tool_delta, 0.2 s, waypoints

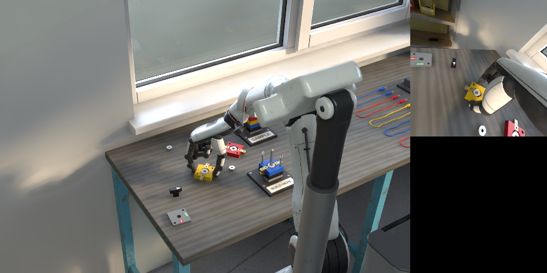R -2 1106 1338, -5 98 -18, -97 -1 25, 33, tips 22 27 177, 21 101 178, 9 62 93, -14 58 83, -30 58 75. Base. Camera 1128, 0 59 81, 100 0 0

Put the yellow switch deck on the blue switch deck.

R501490483499499501486t501516497i502486497m500502497r500502497l500501498 B500501500
